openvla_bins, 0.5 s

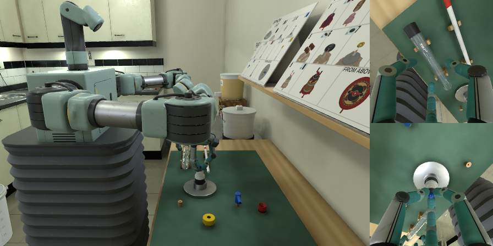R 50 148 835, 2 96 28, -100 1 3, 10, tips 0 -13 146, 10 6 147, -11 7 146. L 2 93 1054, 2 96 27, 100 -1 -3, 66, tips 0 41 147, 36 -21 147, -36 -20 147. Base. Camera 1324, -2 -96 -27

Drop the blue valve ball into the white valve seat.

128 128 128 128 128 128 37 128 119 130 138 133 131 119 132 131 127 152 135 128 128 128 119 128 128 128 128 128 128 128 128 128 128 128 128
